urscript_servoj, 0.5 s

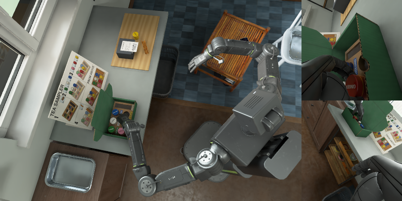R joints 44 60 -38 118 87 -73 -17, 453 -196 945, 0 0 -100, 45 89 0, 81, tips 13 -10 103, 18 89 104, 3 90 105, -11 90 102, -24 88 86. L joints 51 66 -58 102 45 -55 9, 573 366 881, 17 37 -91, -91 42 0, 35, tips 13 -16 104, 20 -64 105, 5 -63 105, -8 -36 47, -18 -35 43. Torso joints 681. Base. Camera 192 331 2095, 28 -14 -95, -71 -70 -10
servoj([0.7676, 1.0526, -0.6557, 2.0652, 1.5115, -1.2723, -0.2994]) # right
rq_move(0) # right
set_thumb([0.013, -0.010, 0.103]) # right
set_index([0.018, 0.089, 0.104]) # right
set_middle([0.003, 0.090, 0.105]) # right
set_ring([-0.011, 0.090, 0.102]) # right
set_little([-0.024, 0.088, 0.086]) # right
servoj([0.8955, 1.1534, -1.0130, 1.7820, 0.7927, -0.9628, 0.1502]) # left
rq_move(145) # left
set_thumb([0.013, -0.016, 0.104]) # left
set_index([0.020, -0.064, 0.105]) # left
set_middle([0.005, -0.063, 0.105]) # left
set_ring([-0.008, -0.036, 0.047]) # left
set_little([-0.018, -0.035, 0.043]) # left
set_torso([0.681])
set_base([0.000, 0.000, 0.0000])

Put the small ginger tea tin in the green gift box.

servoj([0.8658, 1.1415, -1.0219, 1.7644, 0.7594, -0.9308, 0.1672]) # left
rq_move(191) # left
set_thumb([0.014, -0.033, 0.100]) # left
set_index([0.019, -0.054, 0.103]) # left
set_middle([0.005, -0.056, 0.103]) # left
set_ring([-0.009, -0.035, 0.047]) # left
set_base([0.000, 0.000, 0.0006])
